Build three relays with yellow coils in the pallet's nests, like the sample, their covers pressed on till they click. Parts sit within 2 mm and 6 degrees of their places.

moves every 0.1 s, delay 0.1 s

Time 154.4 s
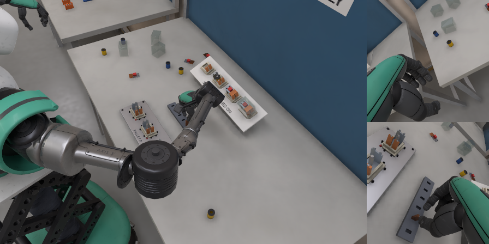C551 R505698418500600500449500586003t515533624i516560625m506544574r490540566l478539560e487632324 L351666511500600501418501443039t515480624i521426625m504426625r488425622l472423609e265621444

R502511497
R501514498
R500514500
R500509500
hold
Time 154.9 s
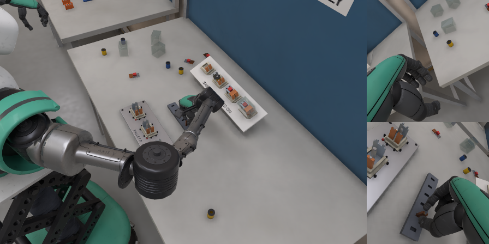C551 R505703418500600500449500586003t515533624i516560625m506544574r490540566l478539560e487634325 L351666511500600501418501443039t515480624i521426625m504426625r488425622l472423609e266621444

hold
Rt500502500i500499500
R501499500t500504500i500497500
Rt500504500
Rt500503500i500497500
Rt500502499m500500499
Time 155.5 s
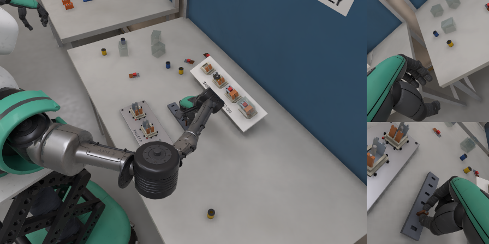C551 R506703418500600500449500586000t515537624i516557625m506544574r490540566l478539560e487634325 L351666511500600501418501443039t515480624i521426625m504426625r488425622l472423609e266621444

Rt501506498i501494498m500500497r500500498l500500498
Rt500499500i500501500m499500500r499500500l501500500
Rt500503499i500497499r500500499
Rt500507498i501493498m500500498r500501498l500501498
R500499500t501510497i502490497r500500497l500500497
